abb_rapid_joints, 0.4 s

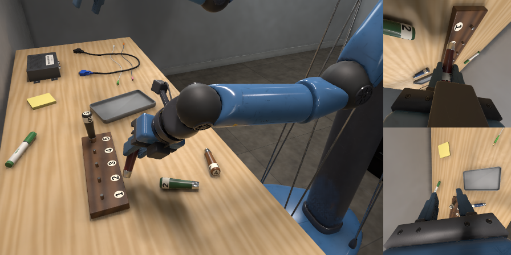R joints 1 48 84 0 -105 -112, 736 -229 329, 46 -1 -89, -83 -36 -42, 43. L joints 4 23 76 36 -72 80, 681 130 96, 47 -53 -71, 86 10 50, 24. Torso joints 754. Camera 709 634 490, -25 -79 -56, -96 30 1
T_ROB_R: MoveAbsJ [1.1,47.8,84.3,-0.2,-105.0,-112.3], vmax, fine, tool0;
T_ROB_R: g_MoveTo 42.6;
T_ROB_L: MoveAbsJ [3.7,23.2,76.1,35.8,-71.6,80.3], vmax, fine, tool0;
T_ROB_L: g_MoveTo 23.6;
Set_torso [754.1];

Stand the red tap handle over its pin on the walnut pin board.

T_ROB_R: MoveAbsJ [1.1,47.8,84.4,-0.1,-105.0,-112.3], vmax, fine, tool0;
T_ROB_L: MoveAbsJ [8.2,28.5,65.0,46.3,-63.9,97.8], vmax, fine, tool0;
T_ROB_L: g_MoveTo 0.0;
